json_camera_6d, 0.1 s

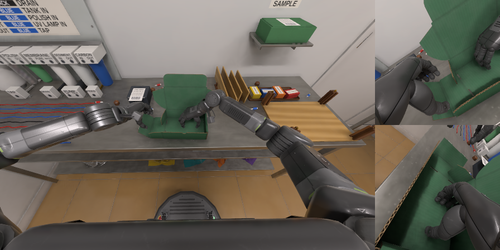R 14 4 691, -1 59 81, -100 -7 4, 59, tips 16 9 125, 21 82 126, 4 83 125, -12 83 122, -27 86 109. L -186 -26 586, 23 46 86, -13 89 -44, 61, tips 15 -9 124, 21 -85 126, 4 -85 125, -12 -86 122, -27 -88 109. Base. Head -1 51. Camera 575, 0 -60 -80
{"right": {"position": [0.014, 0.004, 0.691], "rotation": [-0.080, 0.807, -0.584, -0.997, -0.069, 0.043], "gripper": 0.059, "thumb": [0.016, 0.009, 0.125], "index": [0.021, 0.082, 0.126], "middle": [0.004, 0.083, 0.125], "ring": [-0.012, 0.083, 0.122], "little": [-0.027, 0.086, 0.109]}, "left": {"position": [-0.186, -0.026, 0.586], "rotation": [0.965, 0.010, -0.261, -0.128, 0.888, -0.442], "gripper": 0.061, "thumb": [0.015, -0.009, 0.124], "index": [0.021, -0.085, 0.126], "middle": [0.004, -0.085, 0.125], "ring": [-0.012, -0.086, 0.122], "little": [-0.027, -0.088, 0.109]}, "base": [0.000, 0.000, 0.000], "head": [-0.017, 0.895]}

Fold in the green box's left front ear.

{"right": {"position": [0.017, 0.013, 0.701], "rotation": [-0.078, 0.804, -0.590, -0.997, -0.068, 0.039], "gripper": 0.044, "thumb": [0.015, 0.013, 0.125], "index": [0.021, 0.081, 0.126], "middle": [0.004, 0.082, 0.125], "ring": [-0.012, 0.083, 0.122], "little": [-0.027, 0.086, 0.109]}, "left": {"position": [-0.184, -0.027, 0.588], "rotation": [0.965, 0.009, -0.261, -0.128, 0.888, -0.442], "gripper": 0.062, "thumb": [0.015, -0.009, 0.124], "index": [0.021, -0.086, 0.126], "middle": [0.004, -0.085, 0.125], "ring": [-0.012, -0.086, 0.122], "little": [-0.027, -0.088, 0.109]}, "base": [0.000, 0.000, 0.000], "head": [-0.017, 0.895]}
